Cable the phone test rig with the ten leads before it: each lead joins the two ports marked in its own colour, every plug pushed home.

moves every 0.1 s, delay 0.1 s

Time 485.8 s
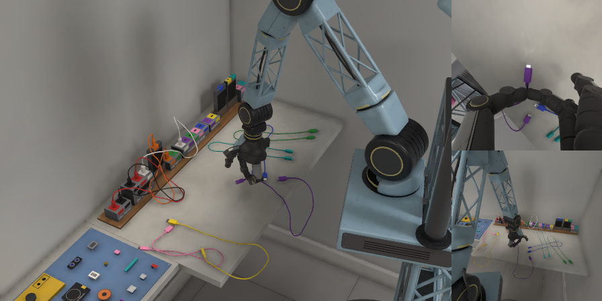C537 R514849666493600505467493594000t500490659i530595676m500508662r470595676e545670637

R477502525503535503500
R477505526503533503500
R476509526503527502500
R476513526502520502500
R477516525501512501500
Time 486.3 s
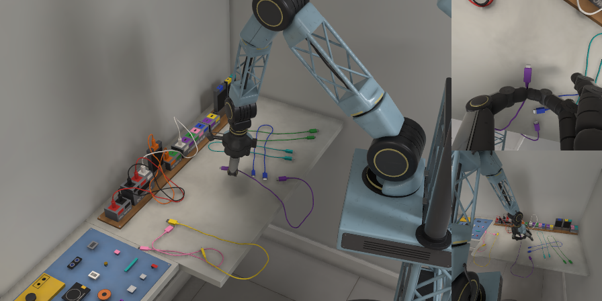C537 R502852679494599513524489597000t500490659i530595676m500508662r470595676e531678630

R479520524501505501500
R482523519
R485524515
R491519509
R495513505
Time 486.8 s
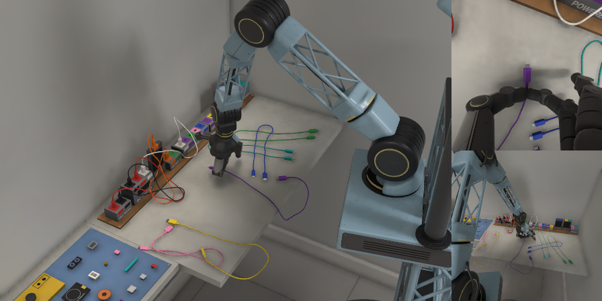C537 R492863690494599514531488594000t500490659i530595676m500508662r470595676e522691635

R499506502
hold
hold
hold
hold
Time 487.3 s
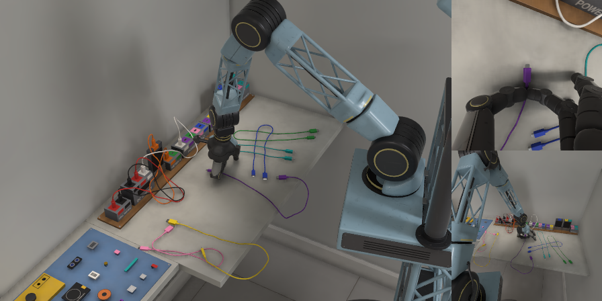C537 R492865690494599515531488594000t500490659i530595676m500508662r470595676e522692637

hold
hold
hold
hold
R500502500t500515490i500501500m500475482r500501500
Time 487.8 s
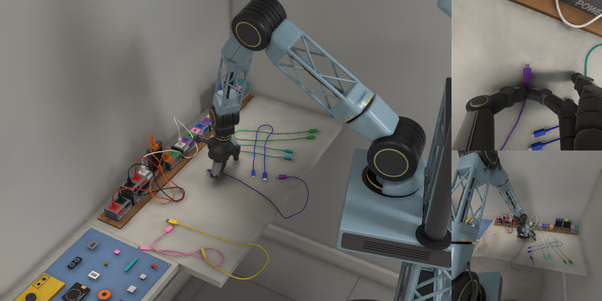C537 R492865690494599515531488594000t500490659i530595676m500508662r470595676e522692637

R500504500t500517487i500502499m500471477r500502499
Rt500511491i500509496m500479484r500508496
Rt500499497i500517491m500497494r500513493
Rt500490499i500522486m500509498r500516491
Rt500489500i500519486m500512499r500520487
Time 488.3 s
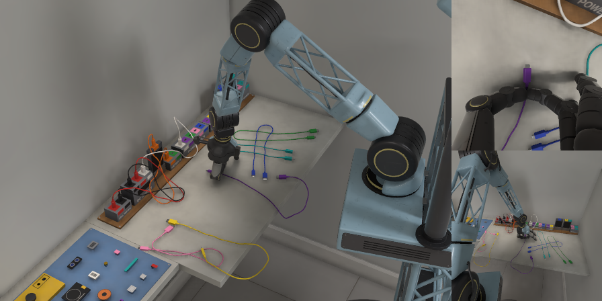C537 R492866690494599515531488594000t500489657i530608670m500508660r470605671e521693637

Rt500490501i500511491m500511501r500517488
Rt500496501i500507494m500505501
Rt500499500
R500499500
R500494500t500499500m500501500
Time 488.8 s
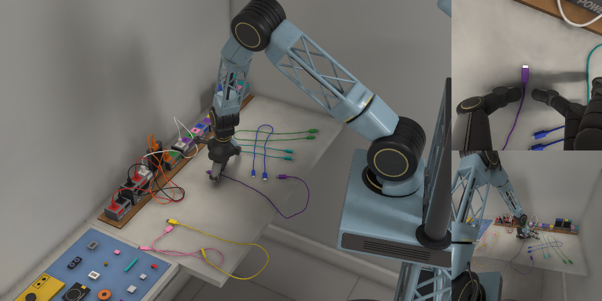C537 R492866690494599515531488594017t500479658i530624658m500519660r470624657e522692637

R500488500i500501499
R500482499
R502479500t500502500m500498500
R507479506t500503499i500499501m500495498r500499501
R515481514t500502500i500501500m500499500r500500499
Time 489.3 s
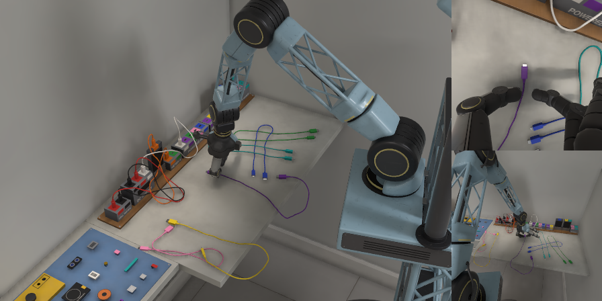C537 R492858691493599515531488594016t500479658i530625657m500519660r470625657e525686633

R526483528500498500500r500500499
R535483541500495500500m500501501r500501499
R537485551499491501500e534491539
R534487556499489502500e530497538
R528491558499488502500e527502539
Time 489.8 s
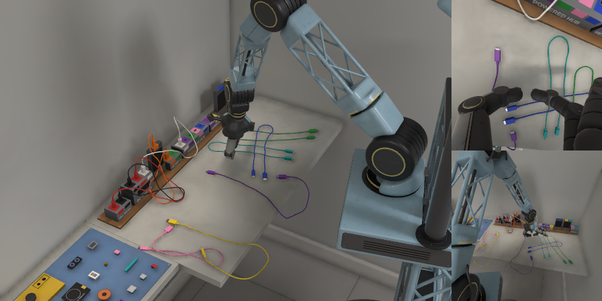C537 R507850709491599513522489597014t500480658i530624658m500518660r470625656e539681648

R523493559500488502500e528505541
R519496562500488502500e527511542
R515499564500490502500e524517542
R509506563501493502500e516524539
R504514558e507531535
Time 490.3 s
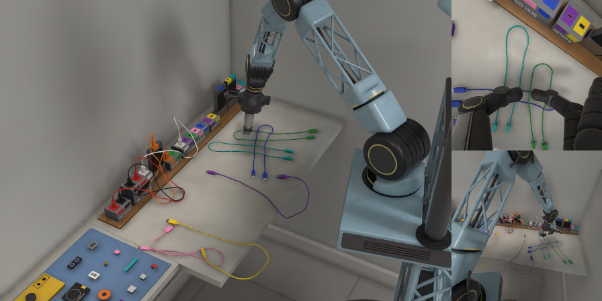C537 R517848741486598510502490600014t500481658i530624658m500518660r470625656e551688670

R500518542501499501500e501529526
R499518522
R499512507
hold
hold
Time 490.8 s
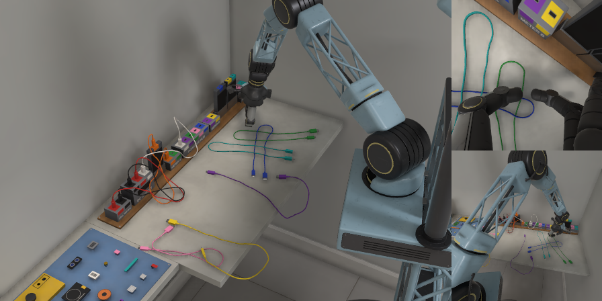C537 R517855757484598510500490599014t500481658i530624658m500518660r470625656e551698678

R500500499
hold
hold
hold
R497504500500501500500
R494509499
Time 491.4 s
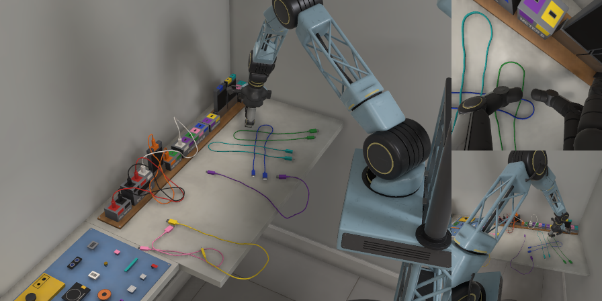C537 R517855756484598511500489599014t500481658i530624658m500518660r470625656e550698678

R491512499500502500500
R491512500
R493512499501501500500
R495513499501501500500
R496511499
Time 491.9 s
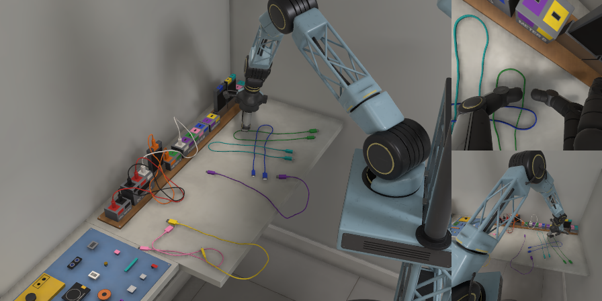C537 R513862756485598511503489599014t500481658i530624658m500518660r470625656e547703679

R498509500500501500500
R500508500
R501507500
R500505500
R500504500
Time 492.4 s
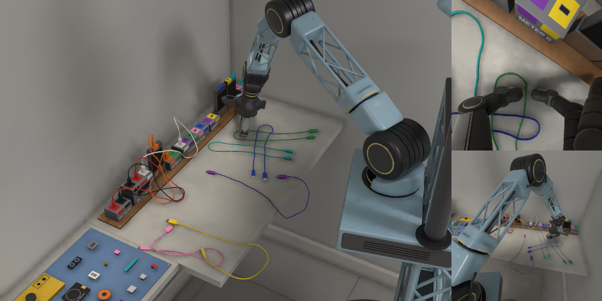C537 R513867756485598512504489599014t500481658i530624658m500518660r470625656e546707680

R500504500
R500504500
Rt500499501
hold
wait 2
Rt500498502
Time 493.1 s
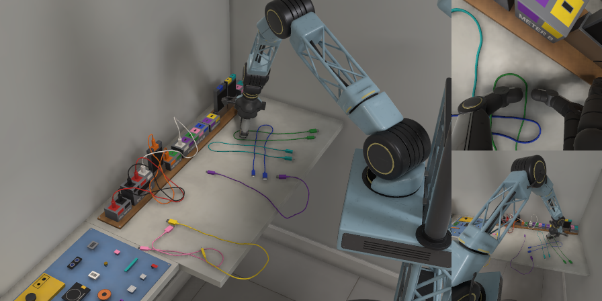C537 R512867756485598511504489599014t500481657i530624658m500518660r470625656e546707681

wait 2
R500502500t500498503
Rt500500502i500501499m500498500
R500502500t500504501m500495500
Rm500495500
Rt500504501m500495500
Rt500503501m500495500
Rt500503501m500495500
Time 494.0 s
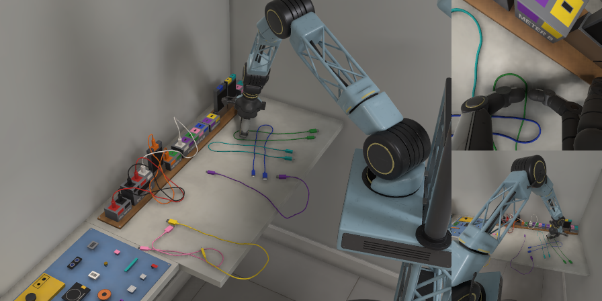C537 R512867756485598511504489599003t500485657i530623658m500511660r470625656e546707681

Rt500503501m500495500
Rt500503501
Rt500504500
R500499500t500500499i500501499m500497498r500499501
R501497501t500505497i500499501m500488493r500495504
R504493502t500510493i500495504m500480487r500493506
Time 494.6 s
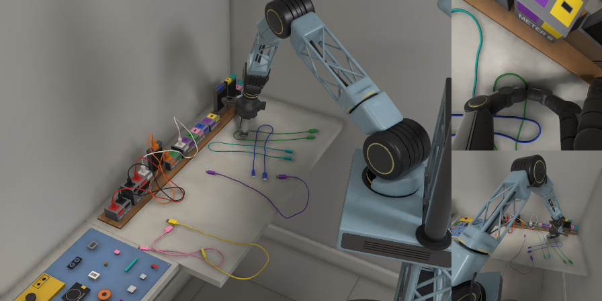C537 R513867756485598512504489599000t500488657i530623659m500507660r470624658e546707681

R509490505500502500500t500513492i500492507m500478485r500492506
R515489513499508498500i500492507r500492506
R521490520498515496500i500492506r500492506
R522491524498522495500i500493505r500492505
R524492526498526494500r500492505
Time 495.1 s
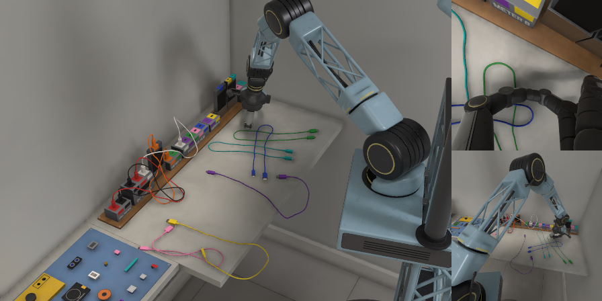C537 R521862764491599512523490597000t500489657i530609670m500506660r470611667e543707679

R523492527498524494500t500509495i500495503m500485490r500492505
R522491525498520495500t500504497i500494503m500490493r500492505
R522483518499513496500t500500499i500494503m500496497r500492505
R520474509t500498500i500503498m500500499r500491504
R517468501t500498500i500513492m500501499r500496502
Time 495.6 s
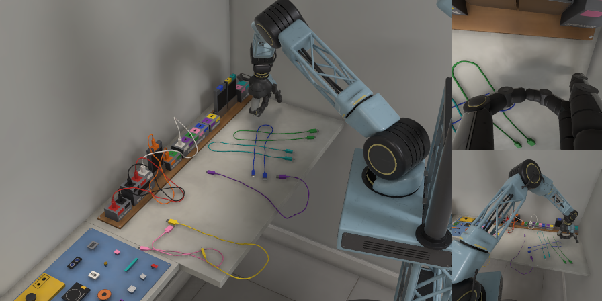C537 R533854774502599510550490586000t500487657i530595678m500507660r470599674e539711678

R515467496i500517490m500500499r500504498
R513467493500500500500i500515490r500509495
R512467492t500505497i500511492m500492495r500510495
R512466491t500510494i500505497m500484489r500505497
R512467490t500511493i500494504m500483488r500494503e504476484
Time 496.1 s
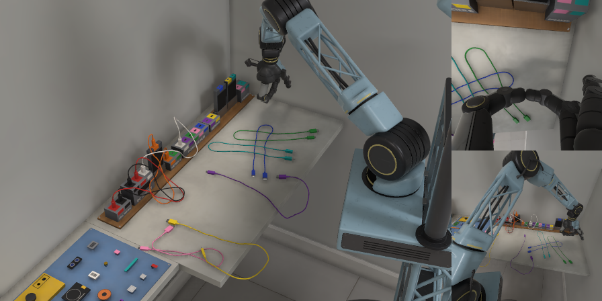C537 R540836771502599511550490586000t500488656i530614666m500506658r470607670e544697672

R512467490t500506497m500490494r500492505
R512467490t500502499i500489507m500496497r500491504
R512467489t500498501i500495503m500502501r500491504
R512467489t500497501i500506496m500502501r500496502
R511468488i500512492r500505498
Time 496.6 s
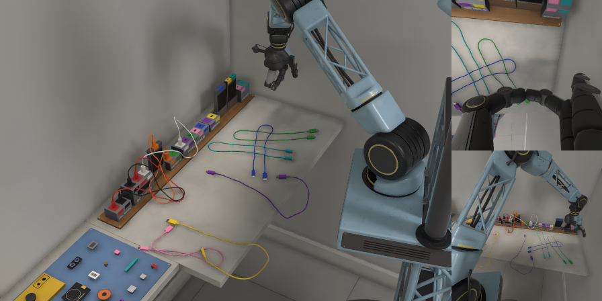C537 R546819766502599511550490586000t500486656i530599676m500508659r470595676e548684663

R511468488t500501499i500515490m500497498r500511494
R512467488t500507496m500488492r500510495
R512467487t500512493i500508495m500482487r500503498
R512468486t500510494i500501500m500485490r500493504
R513469487t500505497i500494504m500492495
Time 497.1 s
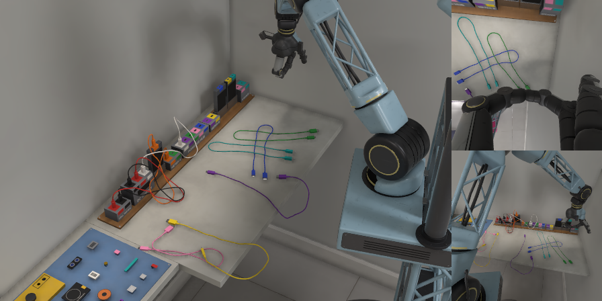C537 R552802759502599511550490586000t500488655i530611668m500505657r470603672e555672653

R513469487t500501499i500490506m500497498r500491504
R513469486t500497502m500503502r500491504
R512469485t500496502i500502498m500504502r500497501
R510468485t500497501r500507497
R508468484t500501499i500506496m500497498r500513494
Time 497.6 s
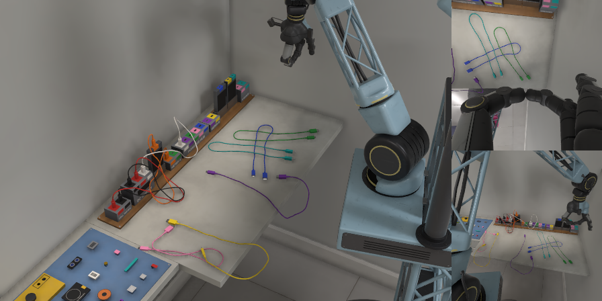C537 R558785752502599511550490586001t500484657i530605672m500509659r470595676e562661642

R507468484t500508496i500502498m500488493r500512494
R505468483t500514493i500498501m500480487r500504498
R503469482t500498502i500518487m500504503r500521485
R500470480t500499502
R498471479t500499502m500505503
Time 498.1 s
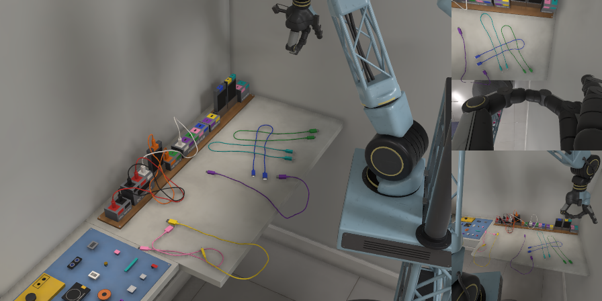C537 R561769743502599511550490586000t500486657i530620661m500508659r470620662e571652630

R495474478e512489475
R494478478t500502500m500501500
R494486483m500499500
R496492489t500503500
R498497495t500503498i500498502m500493496r500498501
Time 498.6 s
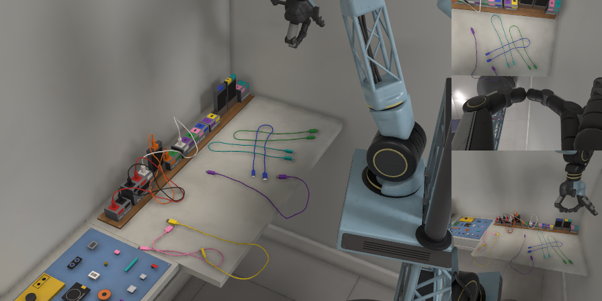C537 R558759733502599511550489586000t500488657i530624657m500509660r470624657e577648619

Rt500508494i500494505m500485490r500495504
Rt500509494i500493506m500483489r500493506
Rt500505497i500492506m500491494r500492506
Rt500500499i500492506m500497498r500492506
Rt500497501i500492506m500502501r500492506
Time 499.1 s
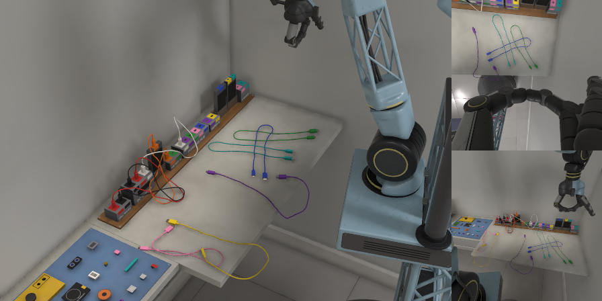C537 R558759733502599511550490586000t500489656i530615665m500507658r470614665e577647619

Ri500492505m500502501r500492505
Rr500493504
Rt500501499i500499501m500497498r500498501
Rt500507496i500499500m500489493r500501500
R499502501t500509494i500498501m500485490r500499500
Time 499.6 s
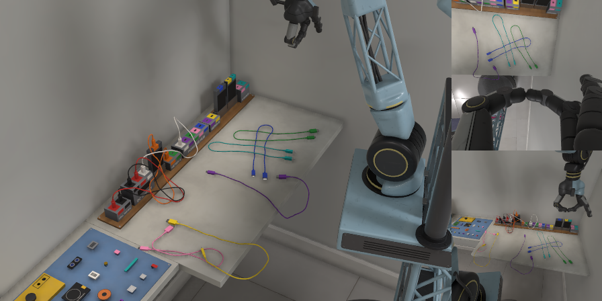C537 R558759733502599511550490586000t500487656i530608669m500507658r470608670e577647619

R494510503t500504497i500502498m500493495r500503498
R488520507t500495500i500512492m500505500r500511492
R481537512t500490502i500515489m500514503r500515489
R475552515t500490502i500513490m500514503r500514490
R473560516500499500500t500493502i500508493m500509503
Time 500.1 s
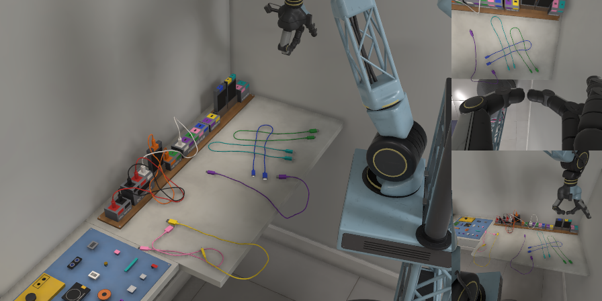C537 R551773737502599510550490586012t500481656i530620660m500516659r470620660e566654627

R473562516500497500500t500497501m500503501
R474561516501494501500t500500501
R474562516501491501500
R475561515500489501500m500499500
R475562515500487502500t500501500
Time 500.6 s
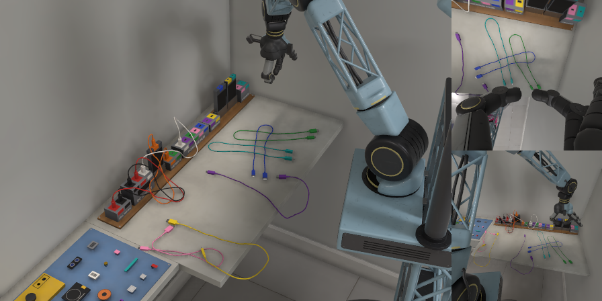C537 R537805745502600509539491592018t500479658i530625657m500519660r470624657e551670645

R475562515501486502500
R476562515501486502500
R477563514501486502500t500501500m500499500
R478563514501487502500
R481561512501490502500
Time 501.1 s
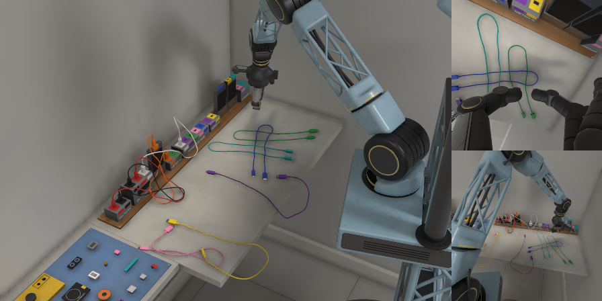C537 R525838753497600509515492598015t500480658i530625657m500518660r470624657e544689664

R484556509501493502500
R490542506501496501500
R494526503
R498512501
hold
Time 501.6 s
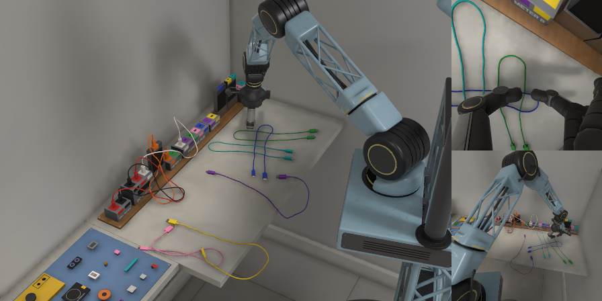C537 R520858756496600509509492599015t500480658i530625657m500518660r470624657e541703673

hold
hold
hold
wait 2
R497503500
R493507500
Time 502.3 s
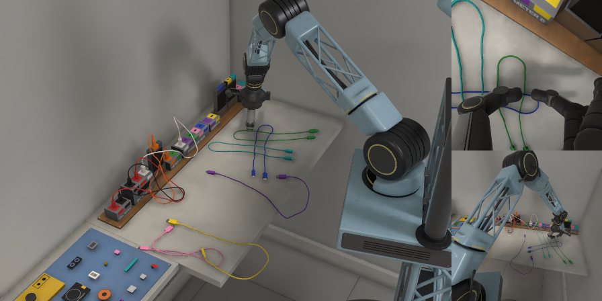C537 R520858756496599509509491599015t500480658i530625657m500518660r470624657e541703673

R491510500
R491510501
R493510501
R494509501
R496509500
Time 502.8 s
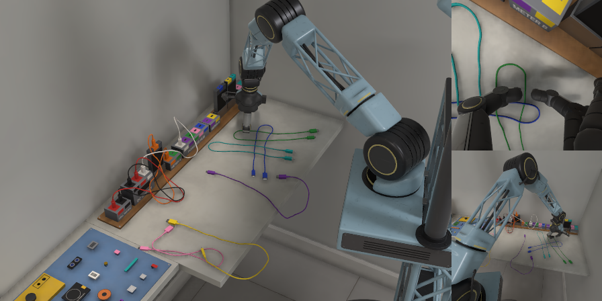C537 R516863756496600509509492599015t500480658i530625657m500518660r470624657e538708674

R498508500
R500507500
R501506500
R501506500
R500505500
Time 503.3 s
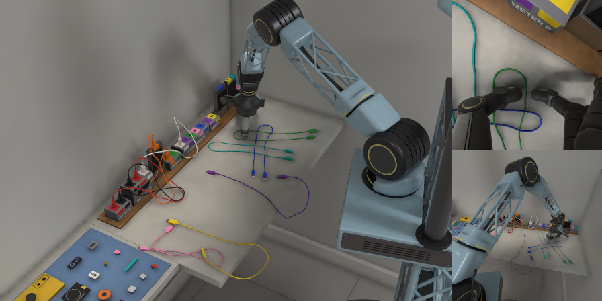C537 R515867756496600509509491599015t500480658i530625657m500518660r470624657e537710676

R499504500
R500504500
R500504500t500500501e497503499
Rt500500502
hold
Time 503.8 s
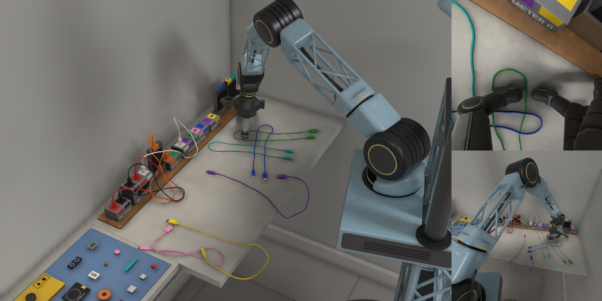C537 R515868756495600509509492599014t500481656i530625657m500518660r470624657e537711676

Rt500499503
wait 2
Rt500498503
Rt500500502m500498500
Rt500503501m500495500
hold
Rt500503501m500495500
Rt500503501m500495500
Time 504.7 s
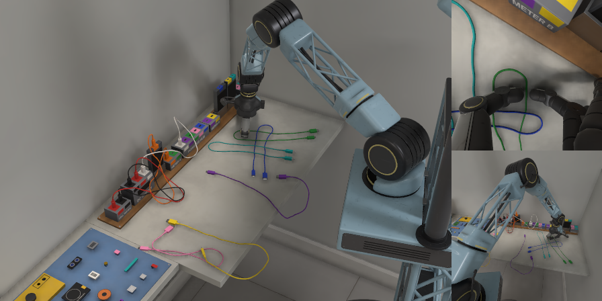C537 R515868756495600509509492599007t500484657i530625657m500514660r470624657e537711676

Rm500495500
Rt500503501m500495500
Rt500503501
hold
Rt500503501m500495500
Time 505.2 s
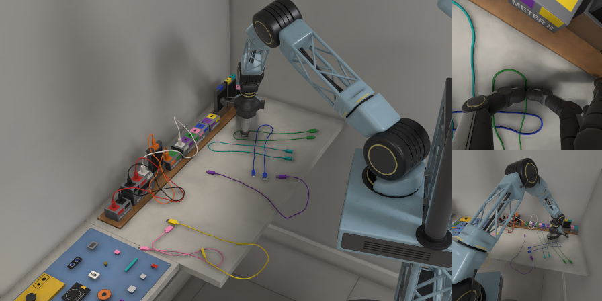C537 R515868756496600509509492599000t500488657i530625657m500508660r470624657e537711676

Rt500503501
Rt500503501
Rt500504498i500497503m500492495r500498502
Rt500509495i500495505m500483489r500493506
Rt500513491i500493506m500477483
R500501500t500513492i500492506r500492506
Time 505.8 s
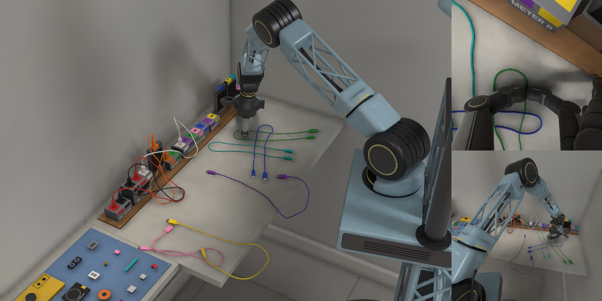C537 R515867756496599509509491599000t500489657i530622660m500507661r470620661e537711675

R501499500i500492506r500492506
R503495501i500492506r500492506
R506492503500502500500i500492505r500492505
R510490509500507500500i500492505r500492505
R514490515500513500500i500492505r500492505
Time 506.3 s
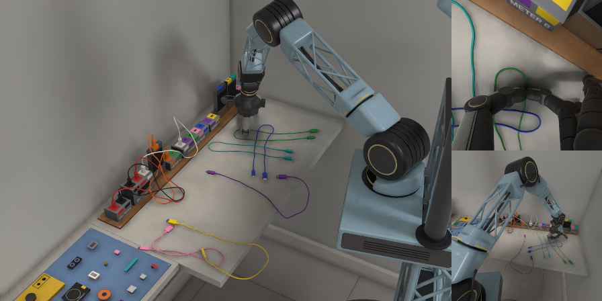C537 R517865757496599509511491599000t500489657i530609669m500507661r470608669e538710675

R516491519500519499500i500492505r500492505
R517493520501523498500i500492504r500493504
R516495520501522498500
R516495520501518499500i500496502
R516495521500510500500i500496501r500498500
